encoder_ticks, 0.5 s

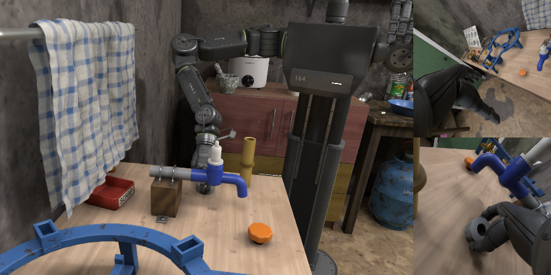R joints 80 55 -120 107 28 -31 68, 490 -206 866, 0 0 -100, 91 40 0, 51, tips 12 7 105, 20 69 105, 5 70 105, -8 36 47, -18 35 43. L joints -10 135 46 125 109 -66 64, 411 167 1307, 0 0 -100, -100 0 0, 81, tips 13 10 103, 18 -89 104, 3 -89 105, -11 -90 102, -24 -88 86. Torso joints 802. Base. Camera 1178 146 1315, -82 -43 -36, -49 87 6
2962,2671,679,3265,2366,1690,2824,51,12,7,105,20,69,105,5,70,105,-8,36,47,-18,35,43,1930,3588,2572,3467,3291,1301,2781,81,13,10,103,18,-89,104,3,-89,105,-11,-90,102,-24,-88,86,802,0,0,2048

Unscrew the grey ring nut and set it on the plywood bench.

2991,2682,670,3288,2397,1678,2806,65,12,-1,104,20,78,105,5,80,105,-8,35,49,-18,34,44,1931,3588,2573,3467,3291,1300,2781,81,13,10,103,18,-89,104,3,-89,105,-11,-90,102,-24,-88,86,802,0,0,2048
